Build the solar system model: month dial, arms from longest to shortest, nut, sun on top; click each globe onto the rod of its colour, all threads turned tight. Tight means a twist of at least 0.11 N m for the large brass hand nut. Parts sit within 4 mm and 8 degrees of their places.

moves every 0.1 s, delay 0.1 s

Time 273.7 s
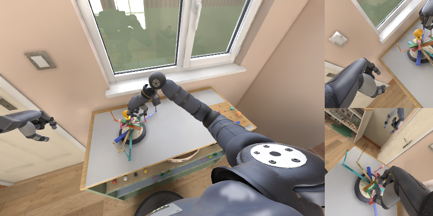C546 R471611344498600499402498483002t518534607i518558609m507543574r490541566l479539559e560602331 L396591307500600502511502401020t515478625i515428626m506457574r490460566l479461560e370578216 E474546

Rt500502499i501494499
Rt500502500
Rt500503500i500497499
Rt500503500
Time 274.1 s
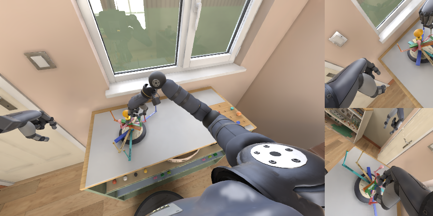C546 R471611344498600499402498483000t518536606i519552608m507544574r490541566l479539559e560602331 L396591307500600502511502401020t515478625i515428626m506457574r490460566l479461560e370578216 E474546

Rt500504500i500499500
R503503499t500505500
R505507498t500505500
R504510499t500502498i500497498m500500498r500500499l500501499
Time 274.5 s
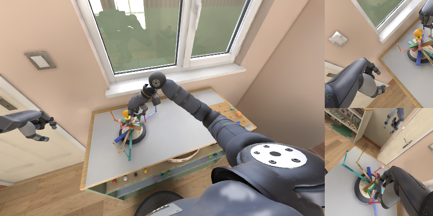C546 R472612344498600499402498483000t517540607i519552608m507544574r490541566l479539559e562602330 L396591307500600502511502401020t515478625i515428626m506457574r490460566l479461560e370578216 E474546

R502512499t502511492i503488492m500500497r500500497l500501498
R501516500t504520485i505481485m500500497l501500497
R501518500t505525482i506478482m500500497r500500497l501500497
R501518500i505478483m500500497r500500497
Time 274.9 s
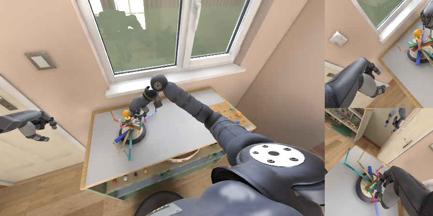C546 R472613344497600500402497483000t517540605i520551606m507544572r490541564l479539557e562603330 L396591308500600502511502401020t515478625i515428626m506457574r490460566l479461560e370578216 E474546

R502516500m500500497l500500498
R501509501m500500497r500500497l500500498
R500501501t504524484i505478484
R498495501t503517489i503485490m499500500r499500500l501500500
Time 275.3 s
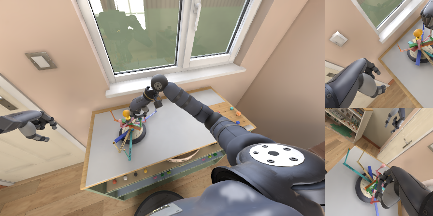C546 R472613344498600500402498483000t518541605i520551606m507544568r491540560l479539554e562603330 L396591307500600502511502401020t515478625i515428626m506457574r490460566l479461560e370578216 E474546

R496490501t501503497i500499497m500500502r500500502l500500502
R496492500t500493500i498509500m500501504r500500506l500501504
Rt500491501i498510501m500501504l500500504
R500499500t500492502i499508502r500500504l500500503
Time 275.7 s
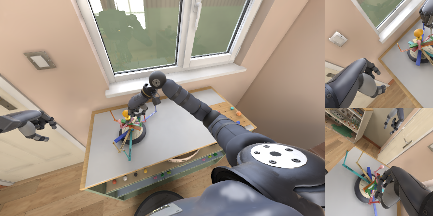C546 R471610344498600499402498483000t518540605i519553606m507544569r490540562l479540556e560601331 L396591307500600502511502401020t515478625i515428626m506457574r490460566l479461560e370578216 E474546

Rm500500502
Rl500500501
hold
R505500502m500499501
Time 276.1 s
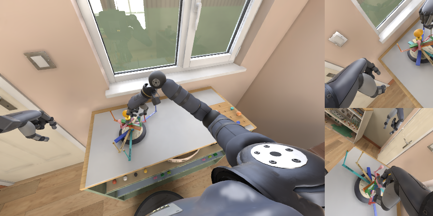C546 R471610344498600499402498483005t517533607i518561608m507544573r490540566l479539559e560601331 L396591307500600502511502401020t515478625i515428626m506457574r490460566l479461560e370578216 E474546

R513499506
R525501513m500499501
R538506518500502500500
R546510522500504500500t500493500i499508500
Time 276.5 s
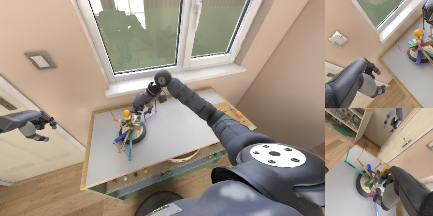C546 R481611349498600500401498484005t517533607i518561608m507543574r490540566l479539559e569601329 L396591307500600502511502401020t515478625i515428626m506457574r490460566l479461560e371578216 E474546

R548511523500506500500
R549512522500508500500i499506500e539499483
R549512520500509500500
R550512518500509500500
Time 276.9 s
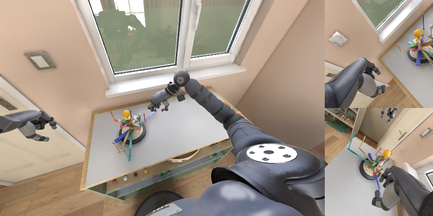C546 R502616358498600500400498495015t517526607i517568608m507543574r490540566l479539559e587600322 L396591307500600502511502401020t515478625i515428626m506457574r490460566l479461560e370578216 E474546

R551512518501508499500
R551512517501508499500
R551512516500509500500
R551511515500509500500
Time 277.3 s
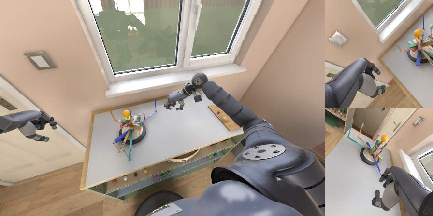C546 R521621365498600501400498506015t518526607i517568608m507543574r490540566l479539559e599597316 L396591307500600502511502401020t515478625i515428626m506457574r490460566l479461560e370578216 E474546

R551511514500508500500
R552512514500508500500
R552512514500509499500
R552511514500509499500
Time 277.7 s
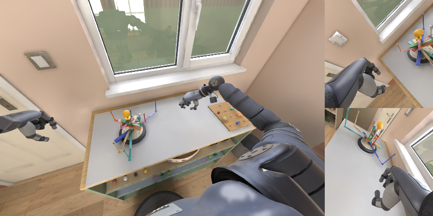C546 R547626372498600501402498521015t518526607i517568608m507543574r490540566l479539559e614589304 L396591307500600502511502401020t515478625i515428626m506457574r490460566l479461560e370578216 E474546

R552511514500508500500
R552512513500508500500
R551512513500509499500
R551512513500509499500
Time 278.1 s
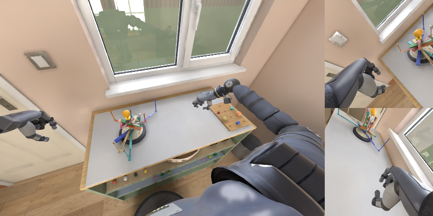C546 R567631378498600501405497532015t518526607i517568608m507543574r490540566l479539559e618587299 L396591307500600502511502401020t515478625i515428626m506457574r490460566l479461560e370578216 E474546

R551513513500508499500
R551515513500508499500
R551516514500507500500
R547518513500505500500
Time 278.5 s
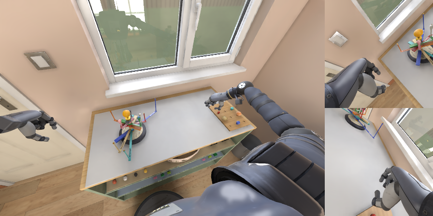C546 R589637383498600501410498543015t518526607i517568608m507543574r490540566l479539559e619587297 L396591307500600502511502401020t515478625i515428626m506457574r490460566l479461560e370578216 E474546

R542521511
R531522508
R517520505
R506514502
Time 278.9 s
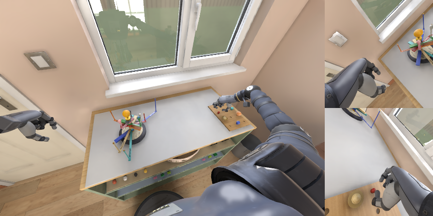C546 R605645388498600501411497546015t518526607i517568608m507543574r490540566l479539559e615589302 L396591307500600502511502401020t515478625i515428626m506457574r490460566l479461560e370578216 E474546

hold
hold
hold
hold
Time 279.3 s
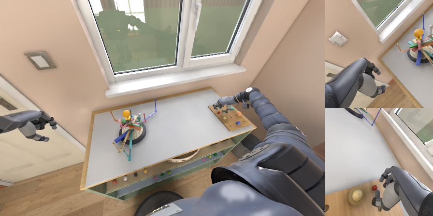C546 R606648388498600501411498546015t518526607i517568608m507543574r490540566l479539559e613591304 L396591307500600502511502401020t515478625i515428626m506457574r490460566l479461560e370578216 E474546

R500505500
R500510499
R499512499
R499510500
R500506500
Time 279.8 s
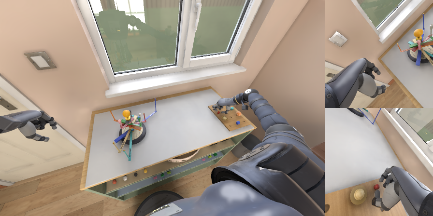C546 R606651388498600501411498546015t518526607i517568608m507543574r490540566l479539559e612592304 L396591307500600502511502401020t515478625i515428626m506457574r490460566l479461560e370578216 E474546

hold
R500500500
Rt500504500i501496500
Rt500505500i501495500
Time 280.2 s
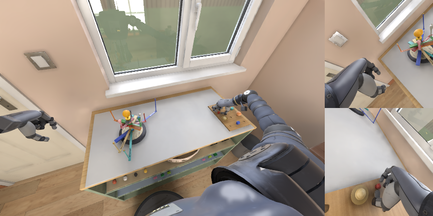C546 R606653388498600501411498546015t518526607i517568608m507543574r490540566l479539559e612593305 L396591307500600502511502401020t515478625i515428626m506457574r490460566l479461560e370578216 E474546

Ri500495500
Ri500495500
Rt500501500i500495500
Rt500501500i501495500
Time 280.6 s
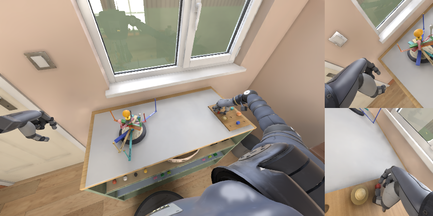C546 R606653388498600501411498546007t518531607i518562608m507543574r490540566l479539559e611593305 L396591307500600502511502401020t515478625i515428626m506457574r490460566l479461560e370578216 E474546

Rt500503500i501495500
Rt500499499i500499499
Rt500502498i500497498m500500499r500500499
Rt501505497i501495497m500500497r500500497l500500497
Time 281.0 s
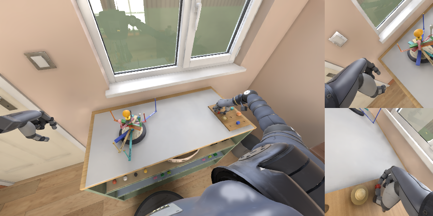C546 R606653388498600501411498546006t517531607i518559608m507543574r490540566l479539559e612593305 L396591307500600502511502401020t515478625i515428626m506457574r490460566l479461560e370578216 E474546

R500498500t501508497i501494497l501500497
R499489500i501494497m500500497r500500497
R496479499t500507498i501492497m500500497r500500497l501501498
R480475495t500507497m500500497l500500498
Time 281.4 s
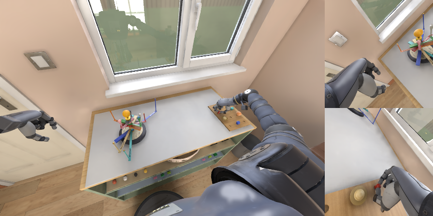C546 R605648388498600501411498546003t518533606i518558608m507543570r491540562l479540556e613591303 L396591307500600502511502401020t515478625i515428626m506457574r490460566l479461560e370578216 E474546

R462476489m500500497r500500497l500500498
R452479486i502492496m500500497r500500497l500500498
R449480486e510494487
R448482487m500500497r499501498l500501498
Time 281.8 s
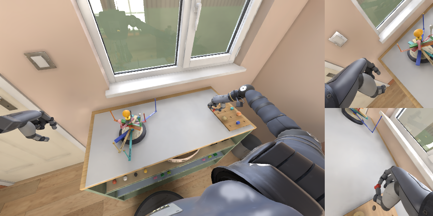C546 R589640383499600501411498546003t518533606i519558608m507543567r491540559l479540554e618590297 L396591307500600502511502401020t515478625i515428626m506457574r490460566l479461560e370578216 E474546

R448483487
R448483487
R448483486m500501498r500501498l500501499
R448483486
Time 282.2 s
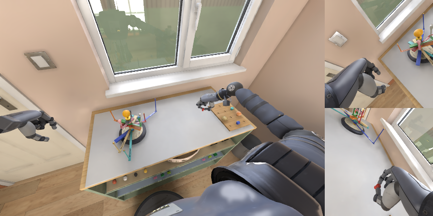C546 R566633378499600501411498546003t518533606i519558608m507543564r490541558l479541552e620588295 L396591307500600502511502401020t515478625i515428626m506457574r490460566l479461560e370578216 E474546

R448483486
R448484487t501506497m500501500r500502499
R448484487
R448484487
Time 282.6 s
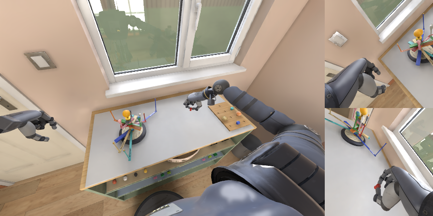C546 R541625371499600501411498546003t518533606i519558608m507545563r490543556l478542551e616587302 L396591307500600502511502401020t515478625i515428626m506457574r490460566l479461560e370578216 E474546

R448483487
R448484486
R448484486
R447485486
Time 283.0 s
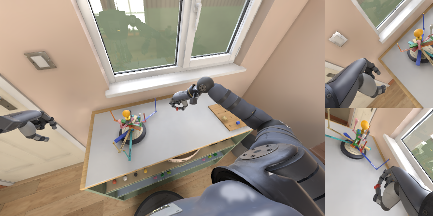C546 R521619365499600501411498546004t518533606i519558608m507545563r490543556l478542551e608592310 L396591307500600502511502401020t515478625i515428626m506457574r490460566l479461560e370578216 E474546

R447486486
R447488486
R447489486
R450492487500500501500
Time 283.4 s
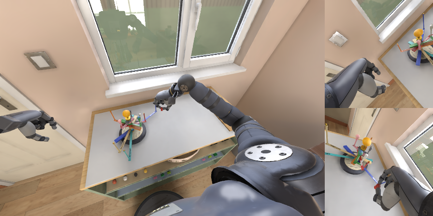C546 R498613359499600501411498546004t518533606i519558608m507545563r490543556l478542551e590599321 L396591307500600502511502401020t515478625i515428626m506457574r490460566l479461560e370578216 E474546

R455496488
R466501491
R478503494500500500500
R490502497
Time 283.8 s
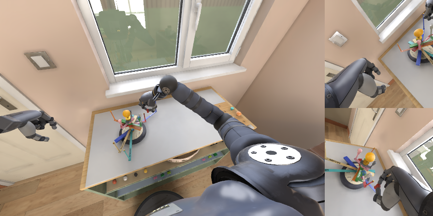C546 R481612355498600501411498546004t518533606i519558608m507545563r490543556l478542551e573602327 L397591307500600502511502401020t515478625i515428626m506457574r490460566l479461560e371578216 E474546

hold
hold
hold
hold
